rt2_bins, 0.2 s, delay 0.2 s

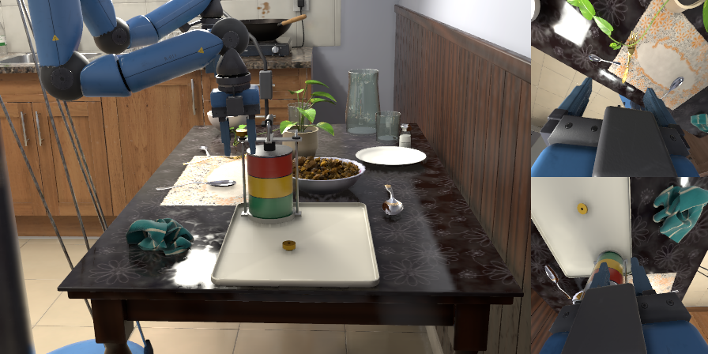R 402 -281 189, 6 2 -100, -95 32 -5, 40. L 514 343 262, 0 0 -100, 0 -100 0, 94. Base. Camera 45 -1526 525, 30 91 -29, 95 -32 -3

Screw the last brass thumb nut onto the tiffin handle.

0 139 103 101 127 130 193 146 128 128 128 128 128 128 0 128 128 128
